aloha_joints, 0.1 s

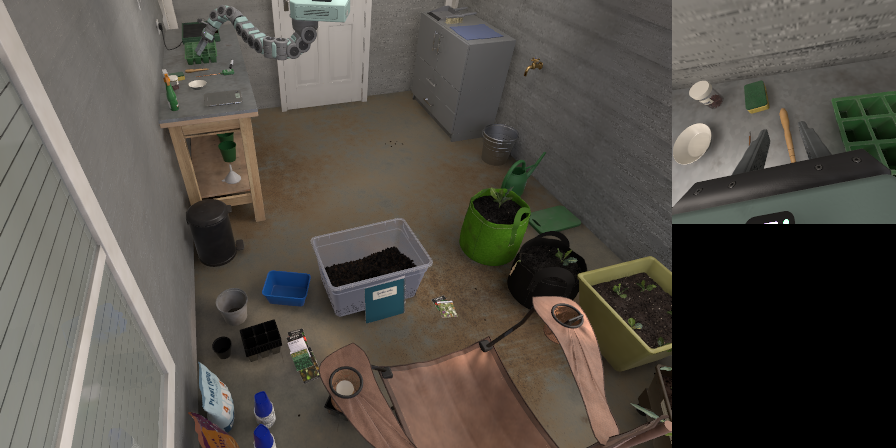R joints -31 31 33 7 34 -33 123, 856 -72 1007, 54 34 -77, 53 -85 0, 50. Torso joints 138. Base. Camera -522 2579 2032, 13 -74 -66, -99 -17 0
[-0.536, 0.546, 0.579, 0.117, 0.587, -0.581, 2.152, 0.45, 0.138, 0.000, 0.000, 0.000]

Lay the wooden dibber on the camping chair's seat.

[-0.524, 0.540, 0.557, 0.098, 0.587, -0.551, 2.137, 0.45, 0.138, 0.000, 0.000, 0.000]
